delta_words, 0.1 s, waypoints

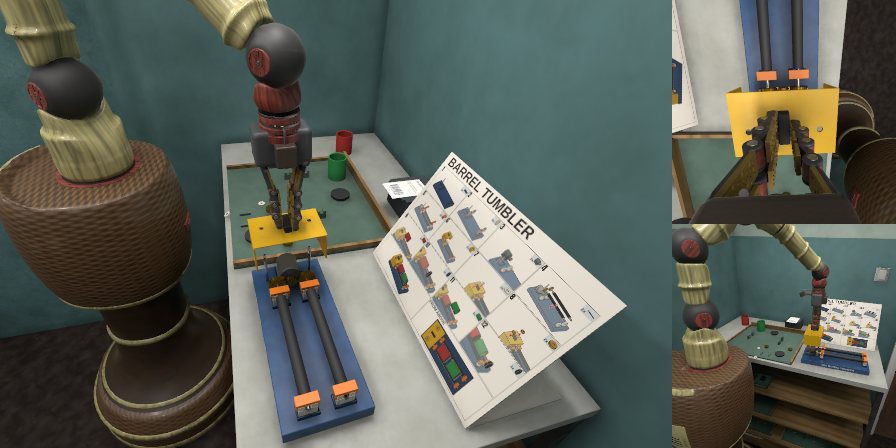R -77 406 527, 0 100 -1, -95 0 -30, 13. Base. Camera 604, 3 62 78, 100 -4 0

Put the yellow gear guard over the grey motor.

R left 1 down 12 ccw 1 close 13
